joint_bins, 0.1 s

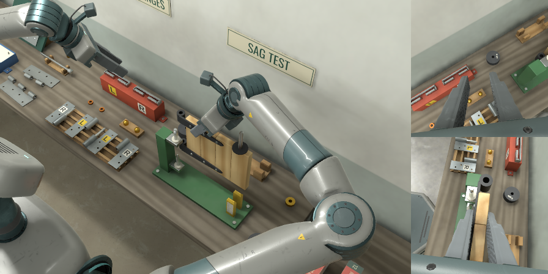R joints 109 38 -94 108 -62 63 -23, 560 -38 254, 1 54 -84, 100 -1 0, 21. L joints 98 58 -62 128 89 -90 -134, 557 237 314, 52 -24 -82, -42 -91 0, 34. Torso joints 638. Base. Camera -53 -544 1196, 49 39 -78, 61 -79 -1

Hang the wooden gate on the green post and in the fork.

128 128 128 130 127 127 130 0 128 128 128 128 128 128 128 69 128 128 128 128
